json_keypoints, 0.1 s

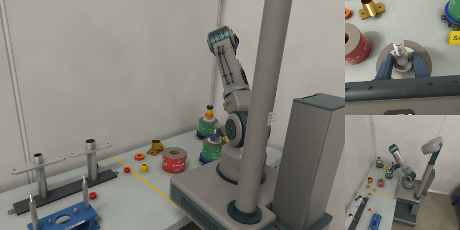R 407 -233 142, 73 13 -68, 18 -98 0, 36. Base. Camera -399 641 654, 76 -57 -33, -59 -81 4
{"arm": {"points": [320.1, -249.0, 223.5, 402.2, -205.9, 142.4, 412.2, -261.1, 142.5]}, "base": [0.0, 0.0, 0.000]}

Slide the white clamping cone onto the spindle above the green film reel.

{"arm": {"points": [320.9, -249.4, 217.8, 404.4, -214.7, 136.5, 411.4, -253.5, 136.7]}}
